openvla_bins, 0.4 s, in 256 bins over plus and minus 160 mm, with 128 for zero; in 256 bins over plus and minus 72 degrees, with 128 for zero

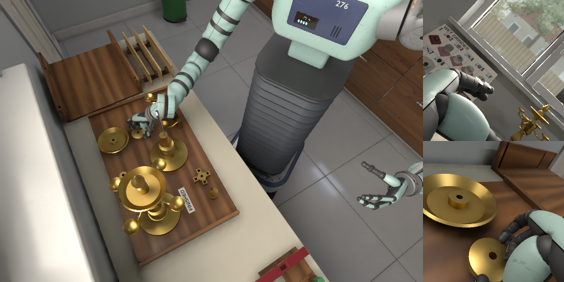R -277 -26 943, -22 73 65, -85 -47 24, 28, tips 14 12 91, 13 68 91, 5 36 58. L 383 100 619, -92 -38 9, 36 -76 54, 81, tips 13 10 103, 18 -89 104, 3 -89 105. Camera 829, 2 -49 -87

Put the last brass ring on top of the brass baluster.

131 110 97 129 126 123 42 128 128 128 128 127 127 128 128 128 128 128 128 128 128 128 255 128 128 128 128 128 128 128 128 128
